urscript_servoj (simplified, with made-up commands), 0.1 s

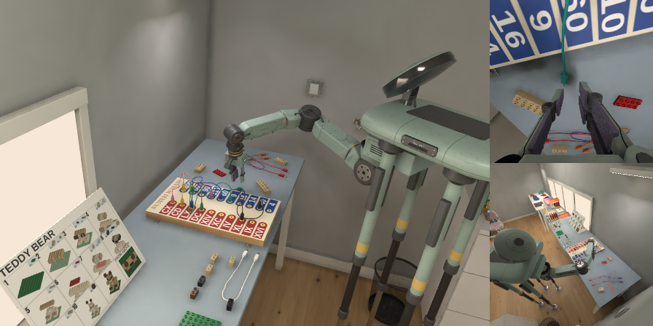R joints 1 108 -100 85 -78 96 -30, 680 319 842, 9 -25 -96, 93 37 -1, 26. Torso joints 594. Base. Camera -531 1322 1749, 67 -57 -47, -62 -78 7
servoj([0.0126, 1.8816, -1.7420, 1.4791, -1.3677, 1.6719, -0.5280])
rq_move(199)
set_torso([0.594])
set_base([0.000, 0.000, 0.0000])

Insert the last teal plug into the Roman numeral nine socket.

servoj([-0.0038, 1.8694, -1.7526, 1.4949, -1.3714, 1.6575, -0.4604])
set_base([0.000, 0.000, 0.0002])
